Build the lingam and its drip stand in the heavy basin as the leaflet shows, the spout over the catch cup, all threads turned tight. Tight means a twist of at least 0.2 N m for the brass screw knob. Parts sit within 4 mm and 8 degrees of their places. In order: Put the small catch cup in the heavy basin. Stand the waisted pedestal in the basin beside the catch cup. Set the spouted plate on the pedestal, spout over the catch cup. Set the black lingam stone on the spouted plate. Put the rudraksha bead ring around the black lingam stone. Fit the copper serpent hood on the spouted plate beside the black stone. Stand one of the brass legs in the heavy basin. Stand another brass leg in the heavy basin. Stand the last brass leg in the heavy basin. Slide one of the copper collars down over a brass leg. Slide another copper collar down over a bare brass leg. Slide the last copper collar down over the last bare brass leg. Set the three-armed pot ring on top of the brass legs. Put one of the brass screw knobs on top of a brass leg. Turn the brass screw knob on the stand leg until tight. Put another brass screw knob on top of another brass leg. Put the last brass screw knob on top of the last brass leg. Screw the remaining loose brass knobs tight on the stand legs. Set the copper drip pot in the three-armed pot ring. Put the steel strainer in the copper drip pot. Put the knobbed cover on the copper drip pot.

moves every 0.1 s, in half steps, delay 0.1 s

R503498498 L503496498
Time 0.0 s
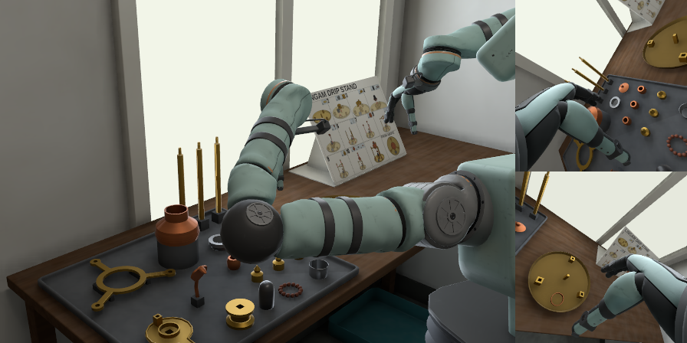C521 R582595574500600500461500592081t513490603i518589604m503590605e665531557 L506608524500600500539500408081t513510603i518411604m503410605e499594436

R503492498 L503492498
R503480498e500492503 L503482498e502478496
R505468496501500502500e501480502 L505468496501500502500e506460491
R506458495e500468497 L506458495e506444488
R506452495e499466496 L504450495e507438490
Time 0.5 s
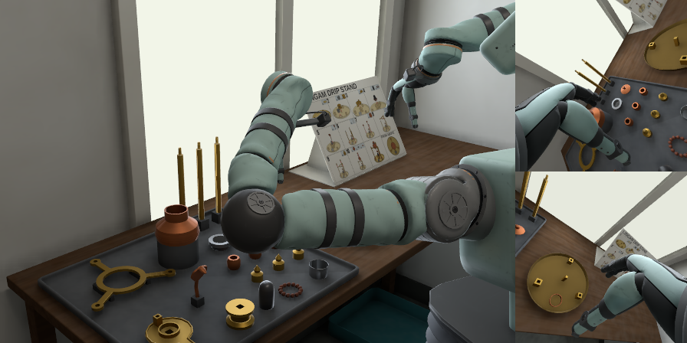C521 R583590574500600500461499592081t513490603i518589604m503590605e665529557 L507603524500600500539500408081t513510603i518411604m503410605e500589435

R503448498e499466496 L503444498e505436494
R500454500e499466496 L502452499e505442494
R501460502e498466494 L503458500e506444491
R503464500e499468496 L503462500e506448491
R504462499e499468496 L503464498e506450491
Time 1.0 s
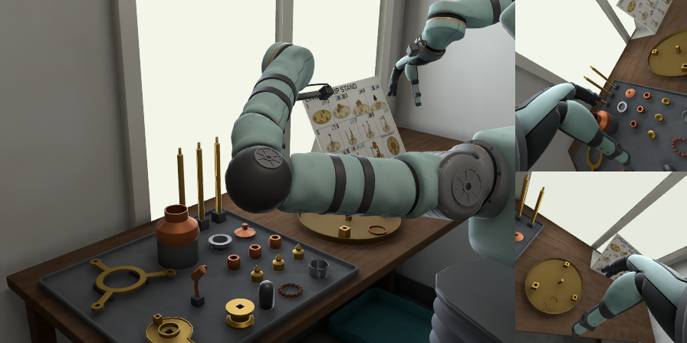C521 R583578573500600500461500592081t513490603i518589604m503590605e666518555 L507590523500600500539500408081t513510603i518411604m503410605e502573433

R504460499e499466496 L503460498e507448492
R503460498e496466495 L503460498e505446494
R502460499e496466495 L503458500e505442494
R503460500e496466495 L503458500e506442495
R503460500e499466496 L503458500e506444495
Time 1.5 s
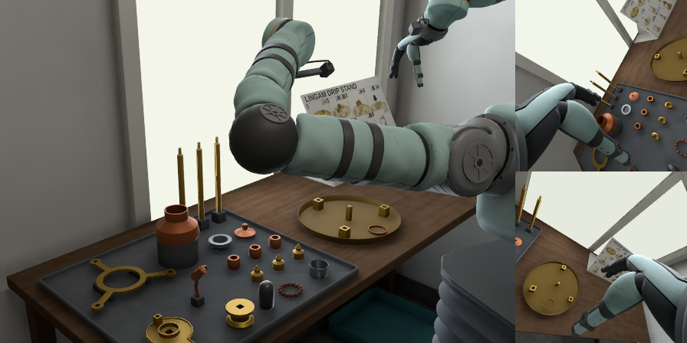C521 R583567573500600500461500592081t513490603i518589604m503590605e666509553 L507580523500600500539500408081t513510603i518411604m503410605e503558431

R503460500e498466497 L503460500e506446495
R503462500e498466497 L502462499e505444494
R503460500e498464497 L503458498e508442494
R504460499e498466497 L503458498e506442495
R504462499e496466498 L503460500e506442498
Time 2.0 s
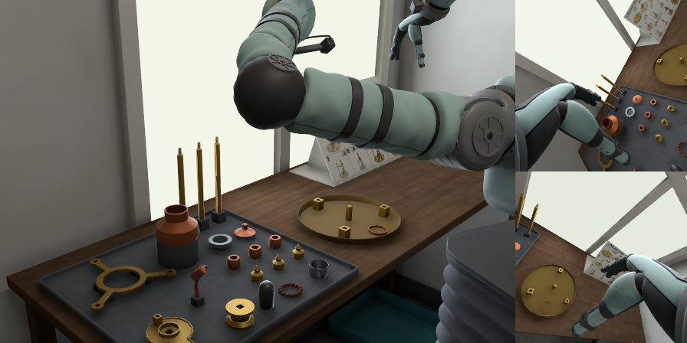C521 R583556574500600500461500592081t513490603i518589604m503590605e666499552 L507569523500600500539500408081t513510603i518411604m503410605e505542430

R503468500500500500500e496468501 L503466500500500500500e506442498
R501476502e494474502 L503476500e505452496
Re495490504 L502488499
L502494499500500500500
hold
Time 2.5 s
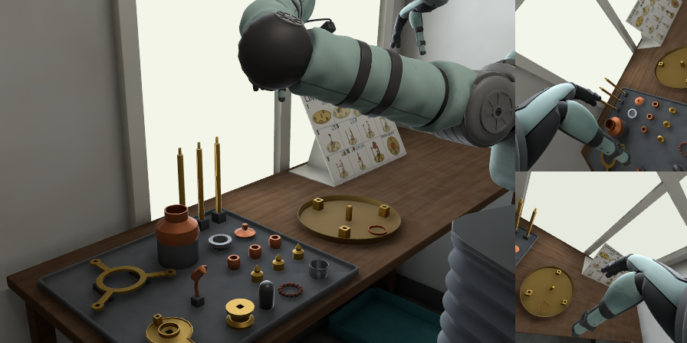C521 R582551574500600500461500592081t513490603i518589604m503590605e666491552 L506564524500600500539500408081t513510603i518411604m503410605e507529429

L503494500
hold
hold
B505499506
B515497519
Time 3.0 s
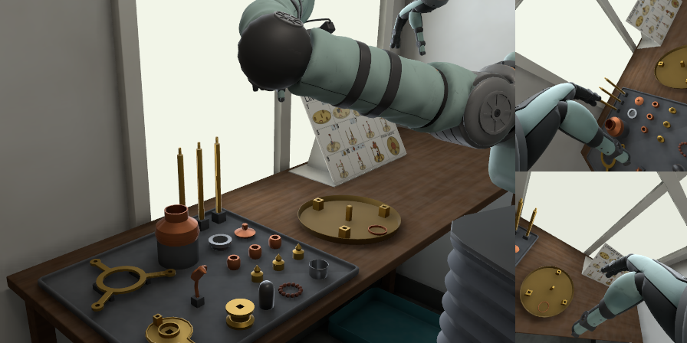C521 R582551574500600500461500592081t513490603i518589604m503590605e666492552 L506564524500600500540500408081t513510603i518411604m503410605e507529429

B527496534
B539495548
B548494559
B552493565
B553493567
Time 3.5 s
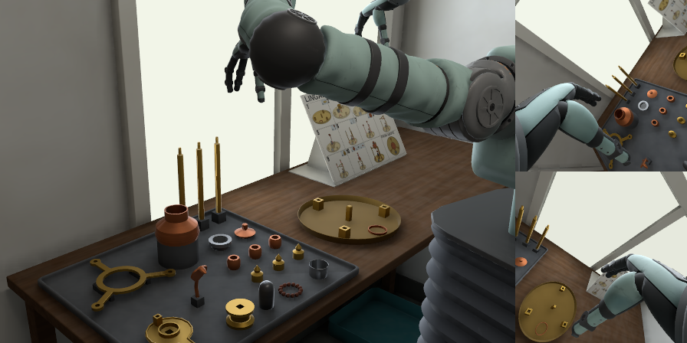C521 R560551583500600500446500584081t513490603i518589604m503590605e648492573 L493564520500600500555500416081t513510603i518411604m503410605e509528428

B551493563
B545494555
B535495544
B523497530
B511498513
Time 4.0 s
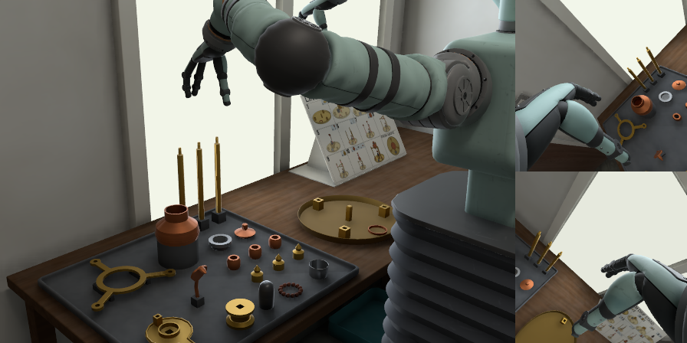C521 R529551589500600500429500571081t513490603i518589604m503590605e617491598 L477564514500600500571500429081t513510603i518411604m503410605e513530425

hold
hold
hold
hold
hold
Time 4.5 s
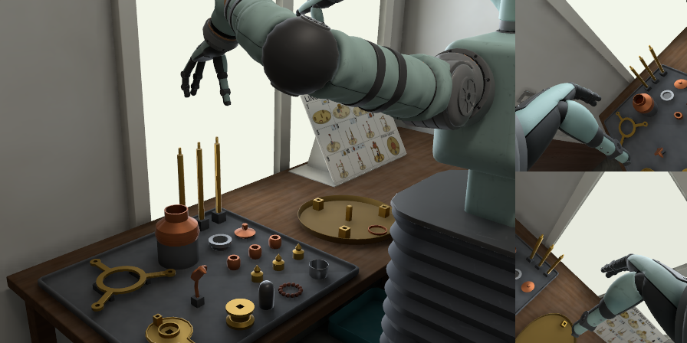C521 R529550588499600500429499570081t513490603i518589604m503590605e614491600 L478563512500600500571500430081t513510603i518411604m503410605e513530425

hold
hold
hold
hold
E499501
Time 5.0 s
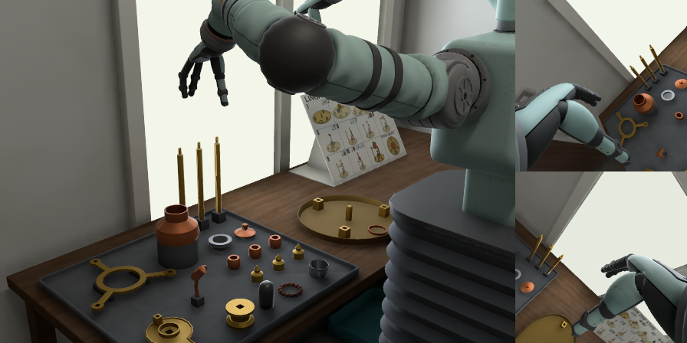C521 R528551589500600500429500570081t513490603i518589604m503590605e614491600 L477564513500600500571500430081t513510603i518411604m503410605e513529426

R502498501 E484510
E458525
E434539
E428542
E445532
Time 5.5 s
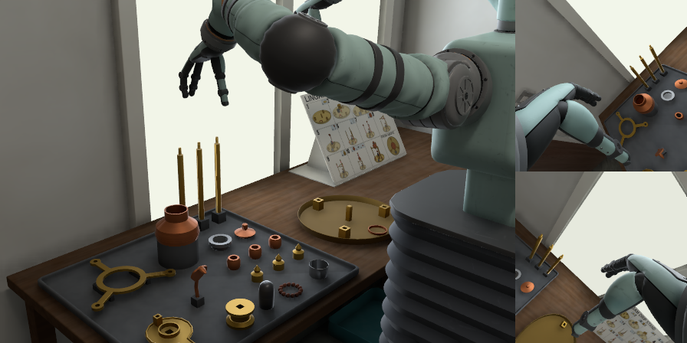C521 R528551589500600500429500570081t513490603i518589604m503590605e614492600 L477564513500600500571500430081t513510603i518411604m503410605e513529426

hold
hold
hold
hold
hold
hold
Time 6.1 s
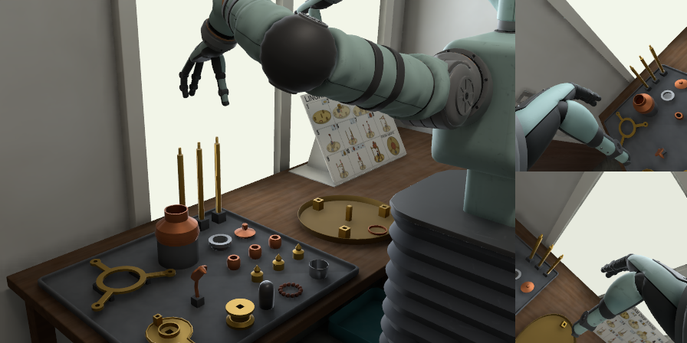C521 R528551589500600500429500570081t513490603i518589604m503590605e614492600 L477564513500600500571500430081t513510603i518411604m503410605e513529426

hold
hold
Li501500500
Lm501500500
Li502500500m502500500
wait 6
Ri501500500
Rm501500500
Ri502500500m502500500
hold
hold
hold
hold
hold
R503500498498500501500
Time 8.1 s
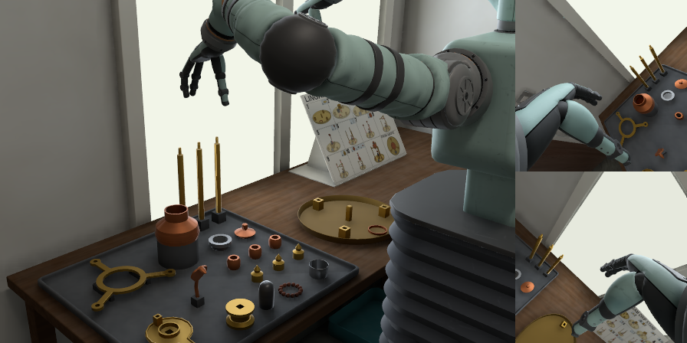C521 R528551589500600500429500570081t513490603i520589604m505590605e614492600 L477564513500600500571500430081t513510603i520411604m505410605e513529426

R501506490493500500500
R498518478482498502500
R495530463471496502500e489524519
R491536449459496503500e484532523
R488540434447498503500e482546531
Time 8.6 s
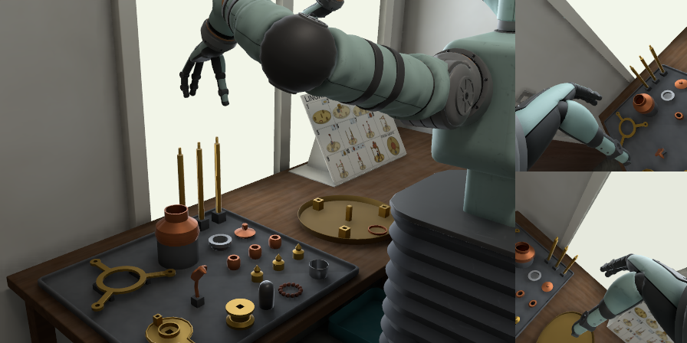C521 R526557582499599483427511568081t513490603i520589604m505590605e612495603 L477564513500600500571500430081t513510603i520411604m505410605e513529426

R488538419434500505500e480558539
R489528409422504505500e482570545
R488512405411510505500e483582547
R485492407398516504500e487598549 L504498500
R481462419387520502500e490610547
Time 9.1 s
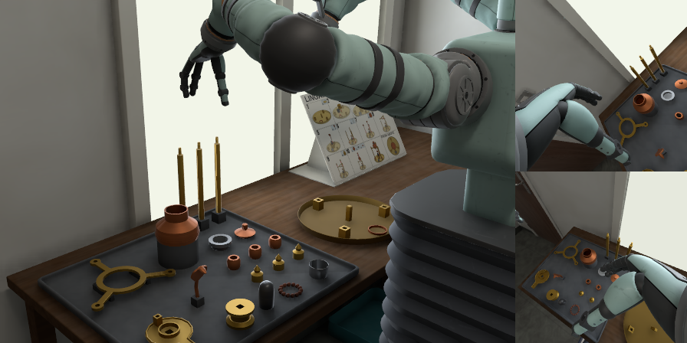C521 R522563556493564424429551549081t513490603i520589604m505590605e607511613 L477564513500600500571500430081t513510603i520411604m505410605e513529426

R474432445374528501500e498618544
R468408487366536499500e508634542
R463396543360544498500e518642536
R459406605361552495500e525646524
R462438665361560488500e538650514
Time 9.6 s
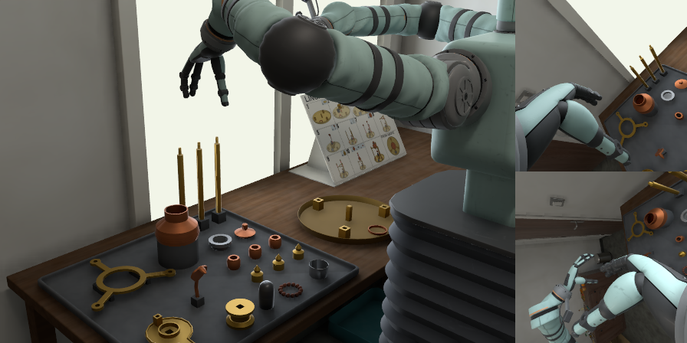C521 R511538553463455419436576487081t513490603i520589604m505590605e608542624 L477564513500600500571500430081t513510603i520411604m505410605e513529426

R473492715360568479500e547652503
R493556747361572469500e558650491
R522624755364570459500e569646477
R559684738369568452500e577638464
R599732700373562444500e586628452
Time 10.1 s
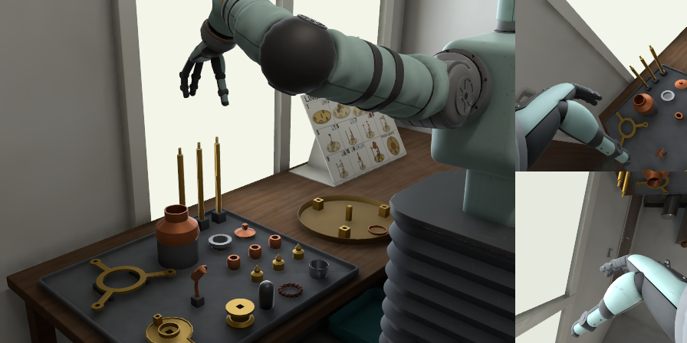C521 R508552618429443541431548446081t513490603i520589604m505590605e623579625 L477564513500600500571500430081t513510603i520411604m505410605e513529426

R635758649377554442500e592616443
R662756593380546444500e594598435
R677734545385536448500e592582433
R676690510391528461500e585560436
R665644491400522474500e576544441
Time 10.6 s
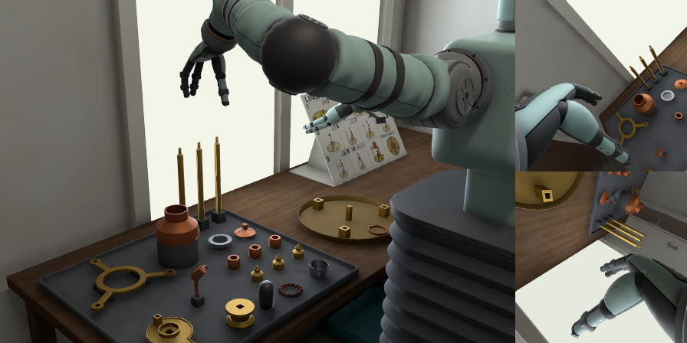C521 R549621648454553572424518438081t513490603i520589604m505590605e649608610 L477564513500600500571500430081t513510603i520411604m505410605e513529426

R649598487409520488500e564530449
R632562486416518499500e555520457
R617532489426518510500e547514462
R604510495437516517500e543510467
R594498498446514520500e536506472
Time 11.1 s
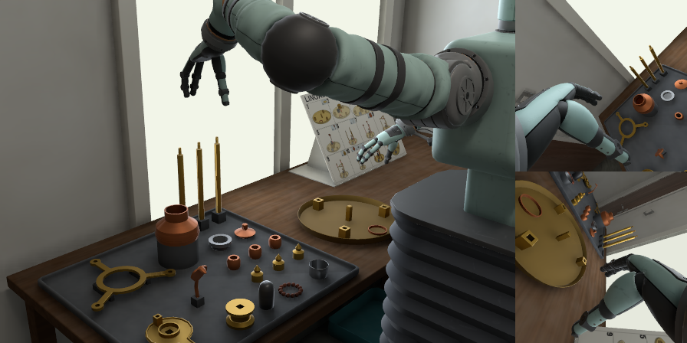C521 R586642643462591518415474454081t513490603i520589604m505590605e667616596 L477564513500600500571500430081t513510603i520411604m505410605e513529426

R584488501455514522500e531504475
R575482502463514524500e528502477
R566480503471512521500e525502479
R555480505479510519500e519500485
R544484502485506514500e514500489
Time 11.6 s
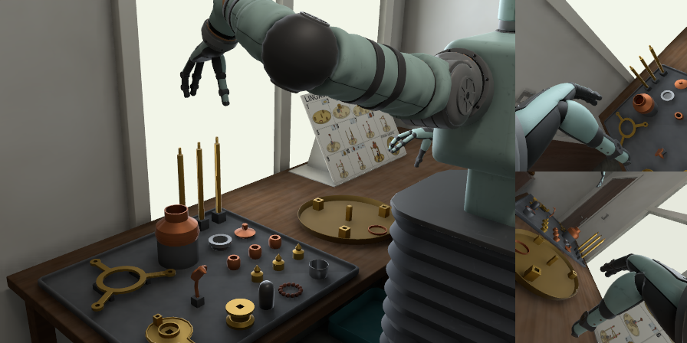C521 R606639643444583492420444479081t513490603i520589604m505590605e676617589 L477564513500600500571500430081t513510603i520411604m505410605e513529426

R532488501490504511500
R517490501494504506500
R507494500497502502500
R504498500
R502498499
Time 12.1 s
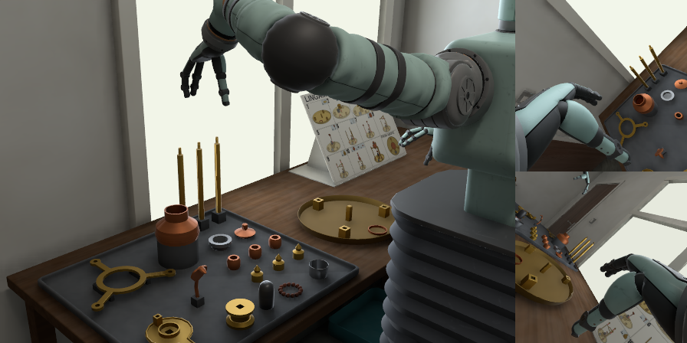C521 R612636643438578488424437485081t513490603i520589604m505590605e678617587 L477564513500600500571500430081t513510603i520411604m505410605e513529426

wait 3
R502496499
hold
R502496499
R502496499
hold
hold
L501498497
L497510492500498500500
L489532483497496499500
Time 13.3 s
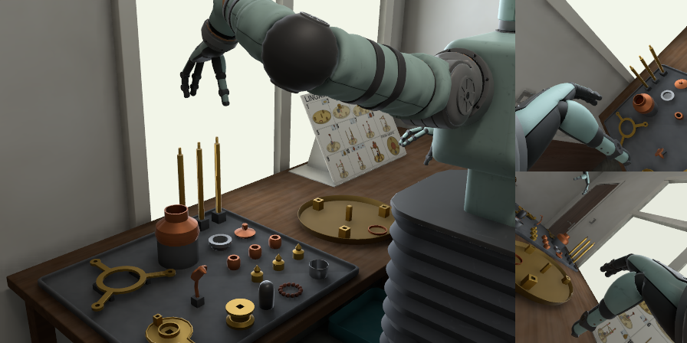C521 R612636643438578488424437485081t513490603i520589604m505590605e679617587 L477564513500600500571500430081t513510603i520411604m505410605e513529426

L482560471494496499500e494550487
L481588463492494498500e494576483
L486614459491492497500e499594479
Re498500501 L498636461488494496500e504614483
L517652467488496496500e513632491
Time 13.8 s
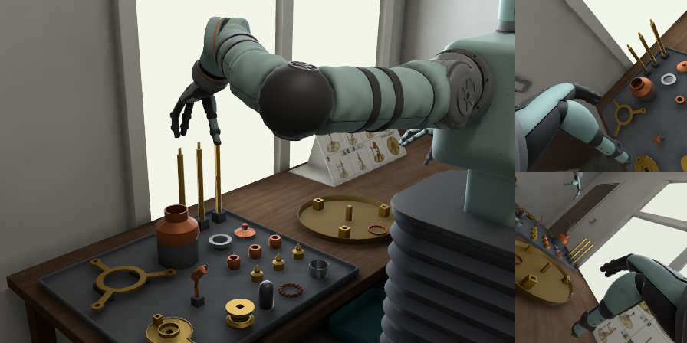C521 R612636643438578488423437485081t513490603i520589604m505590605e679617587 L473584505502600495575495434081t513510603i520411604m505410605e512546422

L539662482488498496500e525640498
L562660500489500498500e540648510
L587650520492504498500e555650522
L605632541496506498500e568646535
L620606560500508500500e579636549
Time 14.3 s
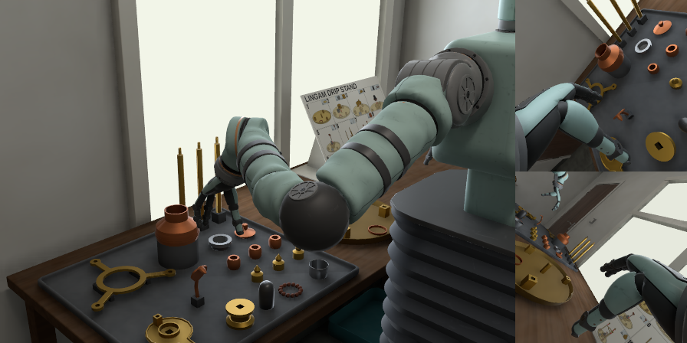C521 R612636643438578488423437485081t513490603i520589604m505590605e678617587 L486628502506599484575485435081t513510603i520411604m505410605e521585423

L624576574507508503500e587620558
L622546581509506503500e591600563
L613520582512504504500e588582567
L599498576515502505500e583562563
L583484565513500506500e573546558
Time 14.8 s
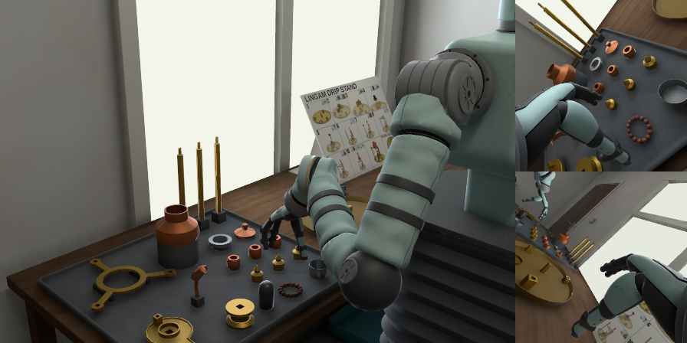C521 R612636643438578488424437485081t513490603i520589604m505590605e679617587 L518648523503599490571490431081t513510603i520411604m505410605e545616439

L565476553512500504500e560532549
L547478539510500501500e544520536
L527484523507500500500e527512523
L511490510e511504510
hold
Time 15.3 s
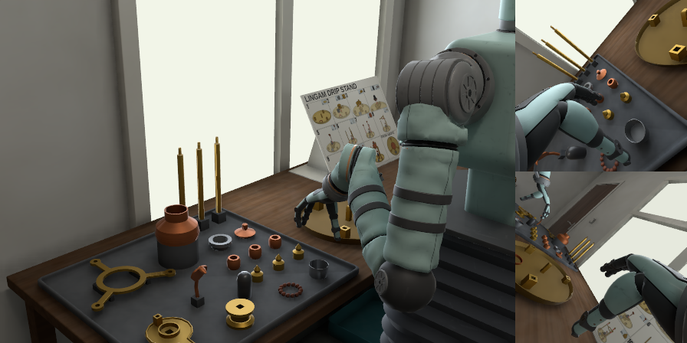C521 R612636643438578488424437485081t513490603i520589604m505590605e678617587 L534643537500600499572500430081t513510603i520411604m505410605e560625451

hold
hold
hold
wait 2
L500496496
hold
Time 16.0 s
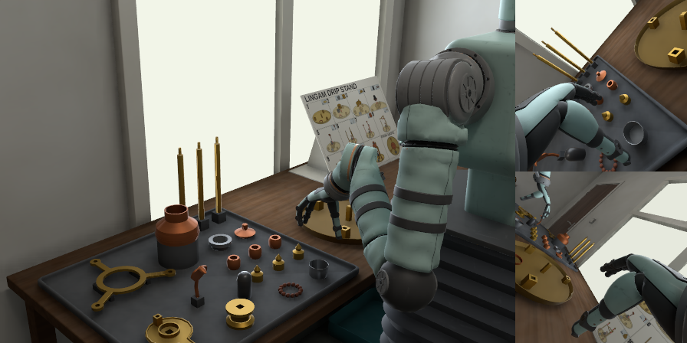C521 R612636643438578488424437485081t513490603i520589604m505590605e678617587 L535643537500600500572500430081t513510603i520411604m505410605e560625451

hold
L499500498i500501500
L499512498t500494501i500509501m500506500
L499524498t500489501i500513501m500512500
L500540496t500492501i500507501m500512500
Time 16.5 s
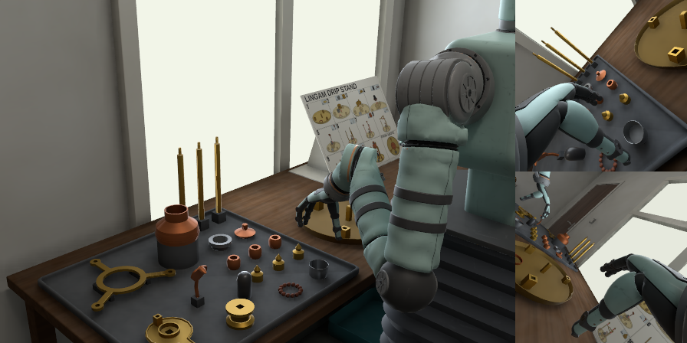C521 R612636643438578488424437485081t513490603i520589604m505590605e678617587 L534644537500600500572500430081t513509604i520414605m505412605e560624451

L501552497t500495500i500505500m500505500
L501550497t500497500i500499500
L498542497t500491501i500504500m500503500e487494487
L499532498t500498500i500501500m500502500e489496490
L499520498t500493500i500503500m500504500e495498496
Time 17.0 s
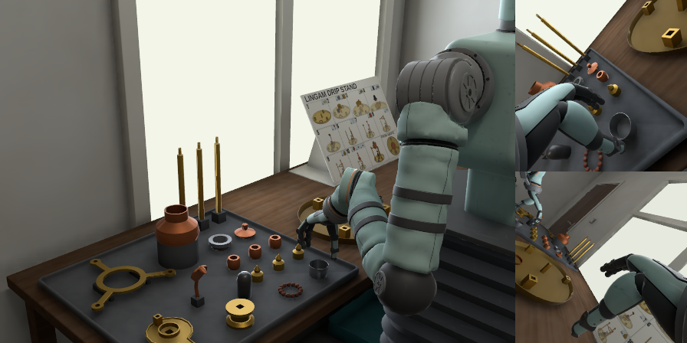C521 R612636643438578488424437485081t513490603i520589604m505590605e678617587 L534657536500600500572500430063t513498605i520423606m505422605e557623446

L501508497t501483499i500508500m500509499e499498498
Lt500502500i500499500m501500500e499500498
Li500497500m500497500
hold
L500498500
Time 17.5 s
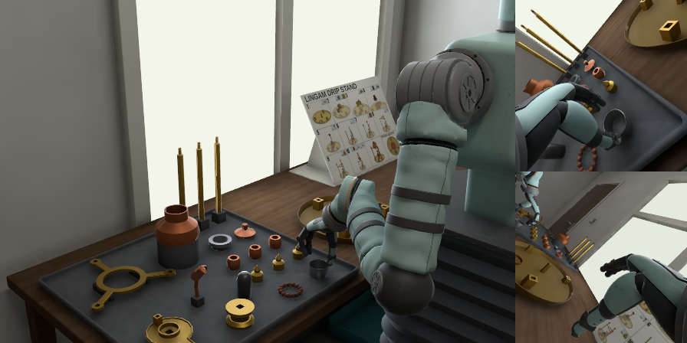C521 R612636643438578488424437485081t513490603i520589604m505590605e679617587 L534660536500600500572500430054t513493605i520426606m506426605e557622446

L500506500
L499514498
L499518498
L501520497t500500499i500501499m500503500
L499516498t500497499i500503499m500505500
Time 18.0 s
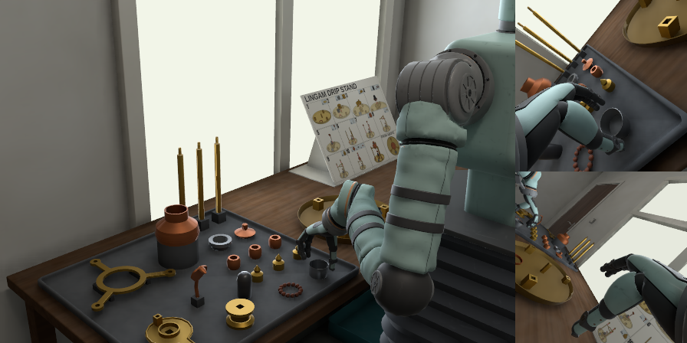C521 R612636643438578488424437485081t513490603i520589604m505590605e679617587 L534663536500600500572500430060t513497605i520424606m505424605e557622446

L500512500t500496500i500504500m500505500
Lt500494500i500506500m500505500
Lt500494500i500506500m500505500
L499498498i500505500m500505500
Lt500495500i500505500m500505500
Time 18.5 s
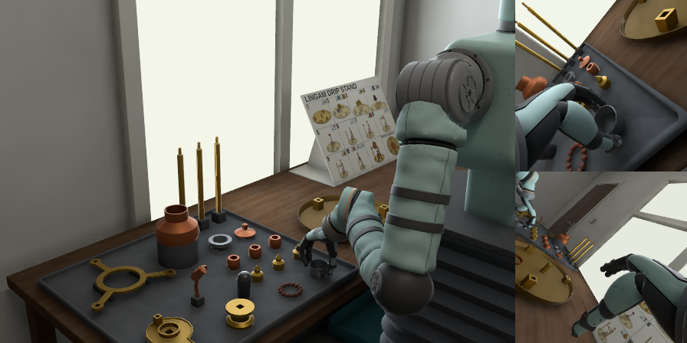C521 R612636643438578488424437485081t513490603i520589604m505590605e679617587 L535666537500600500572500430047t513491604i520431605m505431605e557622446

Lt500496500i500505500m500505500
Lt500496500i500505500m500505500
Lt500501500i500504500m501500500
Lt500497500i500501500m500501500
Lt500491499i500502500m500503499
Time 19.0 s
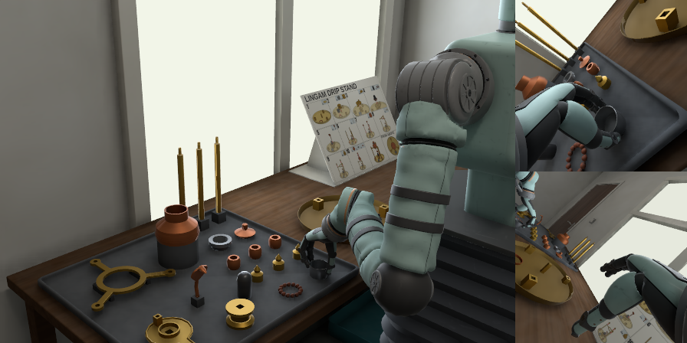C521 R612636643438578488424437485081t513490603i520589604m505590605e679617587 L534666536500600500572500430039t513488604i520437605m505437605e557622446

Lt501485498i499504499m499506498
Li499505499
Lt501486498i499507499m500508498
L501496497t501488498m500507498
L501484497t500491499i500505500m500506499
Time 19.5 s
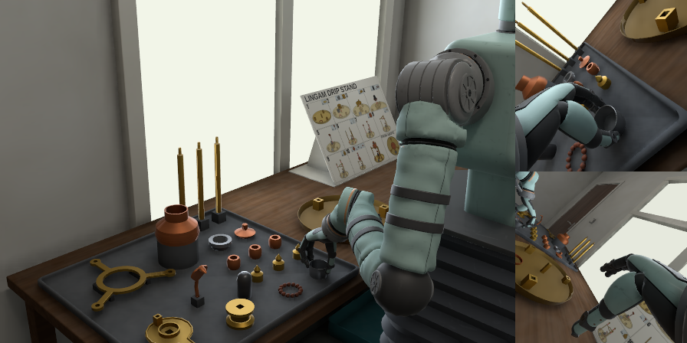C521 R612636643438578488424437485081t513490603i520589604m505590605e679617587 L534666536500600500572500430036t513486604i520437605m505437605e557622446

L500470500m500505499
L505456508i500505499e502504511
L514450517501504502500
L534462538500512500500
L550482558500518500500
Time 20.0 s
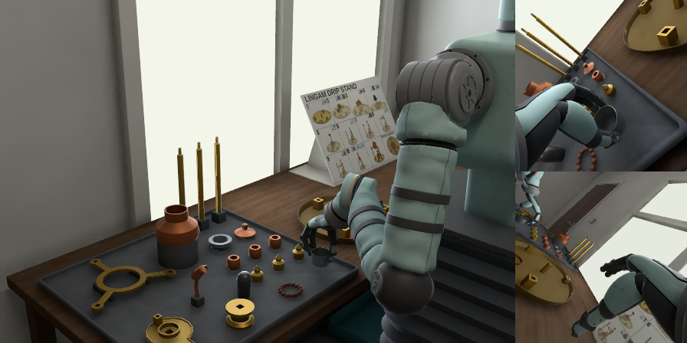C521 R612636643438578488424437485081t513490603i520589604m505590605e679617587 L536658538500600500571500429037t513486605i520437605m505437605e557623448

L559492569500522500500
L562496574500522500500t501488498i499505499m500506499e503512567
L564496573500522500500t501487498i499506499e495508570
L564496573502522499500t501485497i499507499m500507498e477504572
L562498574502522499500e477500575
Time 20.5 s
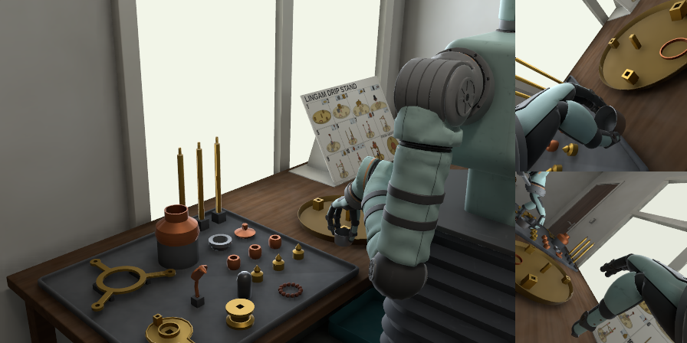C521 R612636643438578488424437485081t513490603i520589604m505590605e678617586 L552656557499600499556500417036t513486604i520437605m505437605e559627465

L561500572499522498500e494498575
L559504573501520497500e506494575
L558508572502516499500e508492571
L551512564502510499500
L540514555502506499500
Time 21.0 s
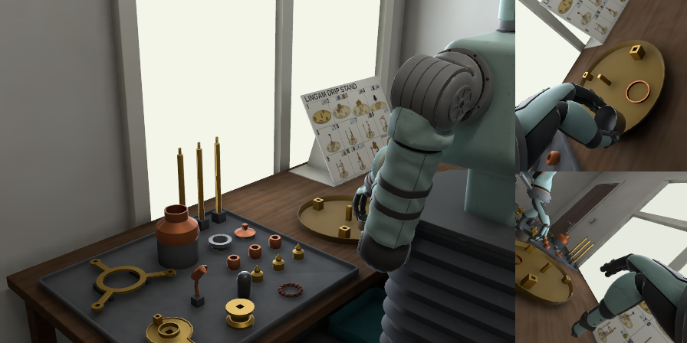C521 R612636643438578488424437485081t513490603i520589604m505590605e679617587 L569657578499600499539500408036t513486604i520437605m505437605e558626486

L531514544502504499500e497484550
L523514535e482482545
L516510525e482486535
L510506515e489490524
L504500507t501488498i499506499m500506498
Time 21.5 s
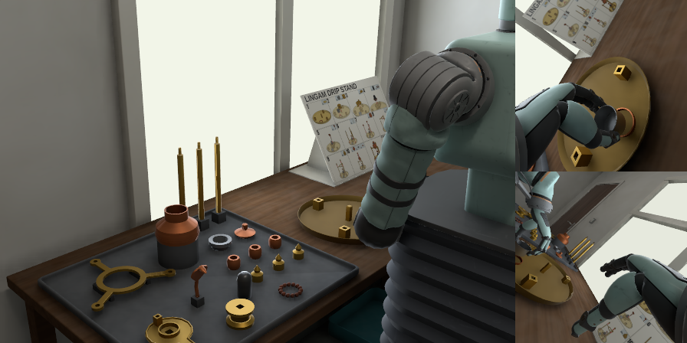C521 R612636643438578488424437485081t513490603i520589604m505590605e678617586 L577662591499600499536500407036t513486604i520437605m505437605e557622500

Lt501490499i499505499m500505499
hold
hold
L499506498
L497514499e483496506
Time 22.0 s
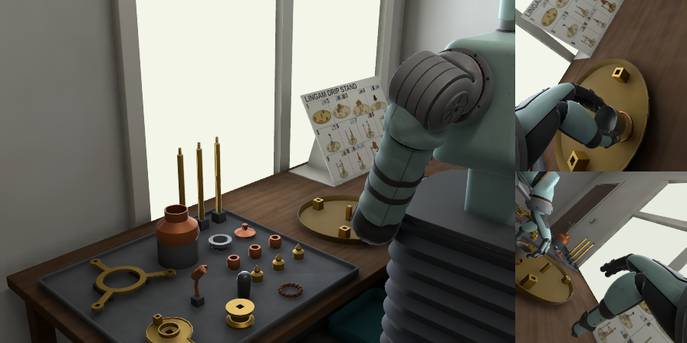C521 R612636643438578488424437485081t513490603i520589604m505590605e679617586 L578662592500600500536500407036t513486605i520437605m505437605e557621501

L499510498e478494510
L498506497e484494505
L498504497
L501504497
L501504497
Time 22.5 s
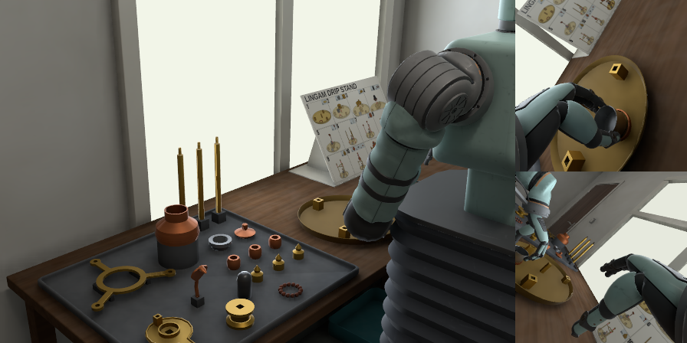C521 R612636644438578488424437485081t513490603i520589604m505590605e679617586 L578665592500600500536500407036t513486605i520437605m505437605e553620503

L501502497
hold
hold
L501498497
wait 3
Lt501495500i500502500m500503500
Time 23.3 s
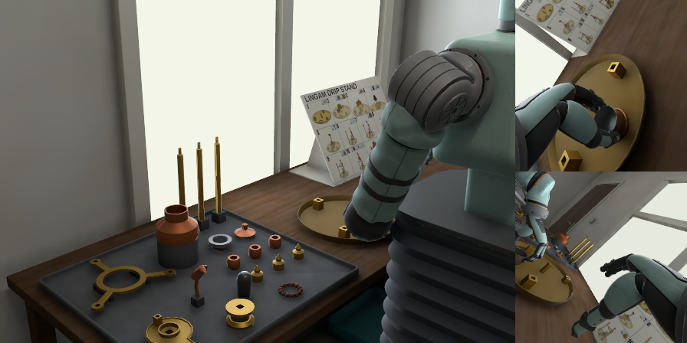C521 R612636643438578488424437485081t513490603i520589604m505590605e679617586 L578666592500600500536500407038t513487605i520437605m505437606e553620503

L499498498t501500500i500501500m500501500
Lt500501500i500499500m500499500
Lt500501500i500498500m500498500
Lt500502500i500497500m500497500
Lt500503500i500497500m500497500
Lt500507500i500493500m500492500
Lt500505500
Li500495500
hold
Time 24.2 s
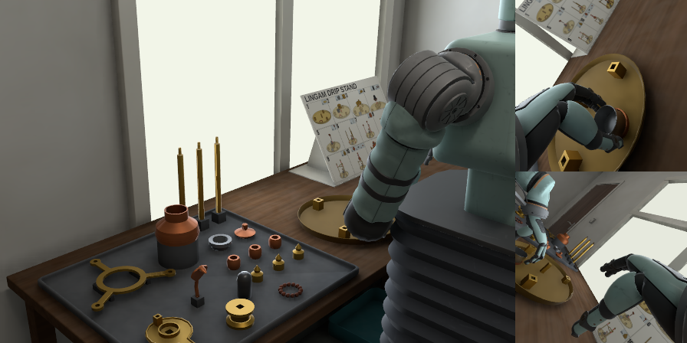C521 R612636643438578488424437485081t513490603i520589604m505590605e679617586 L578667592500600500536500407053t513494605i520429605m505428606e553620503

hold
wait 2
L501482497
L501464497
L497446495
L491436489t500503500i500496500m500496500e486498500
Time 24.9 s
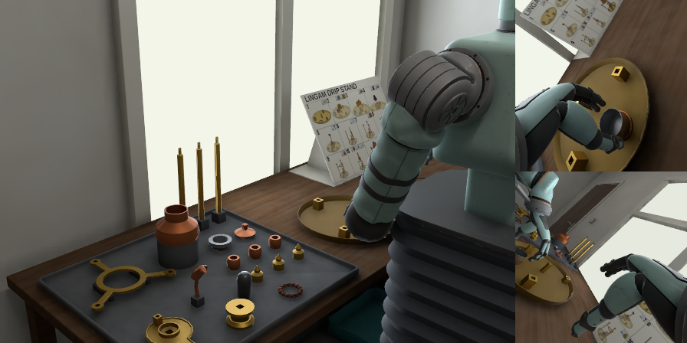C521 R612636643438578488424437485081t513490603i520589604m505590605e679617586 L578662592500600500536500407054t513494605i520427605m505427606e554620502

L473442470t500509500i500491500m500491500e469500482
L454456447e465508453
L442476428e461510432
L433492419e453508421
L432498418
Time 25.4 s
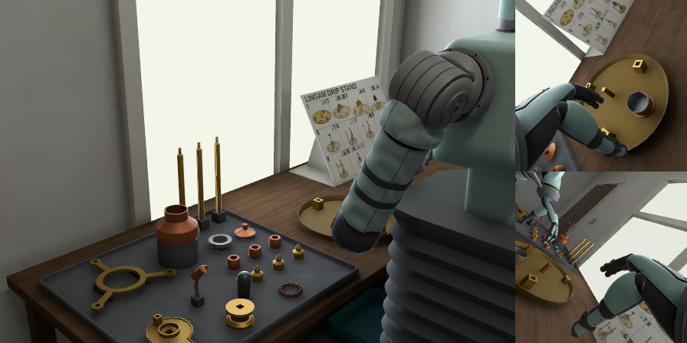C521 R612636643438578488424437485081t513490603i520589604m505590605e678617586 L567650579500600501536500407072t513503605i520419605m505419606e546622493

L432500418
L431500419
L431498419e448474412
L432498418e445464412
L431498419
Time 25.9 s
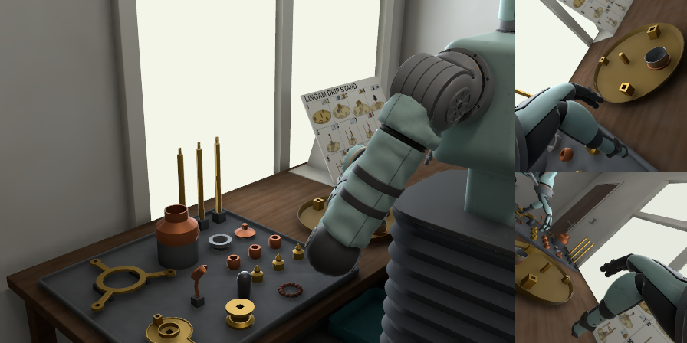C521 R612636643438578488424437485081t513490603i520589604m505590605e678617587 L548650557500600500536500407072t513503605i520419605m505419606e533619469

L433498419
L433498419
L433498419
L432498420
L432498420
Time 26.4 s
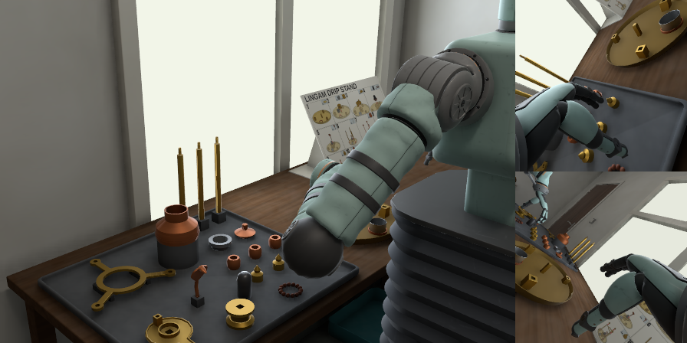C521 R612636643438578488424437485081t513490603i520589604m505590605e678617587 L529650535500600500536500407072t513503605i520419605m505419606e521604443

L433498419
L434498421
L434498421e482402450
L434498421e486402459
L433498422e494412468
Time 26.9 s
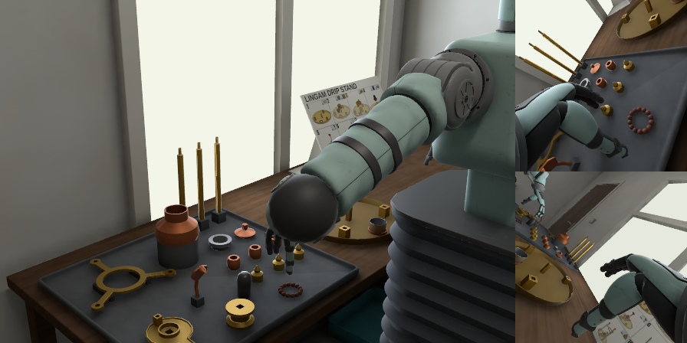C521 R612636643438578488424437485081t513490603i520589604m505590605e679617587 L511650513500600500536500407072t513503605i520419605m505419606e516580425

L440498429500498500500
L448500438500494500500
L462506456500486500500
L476512470500478500500
L484516479500472500500
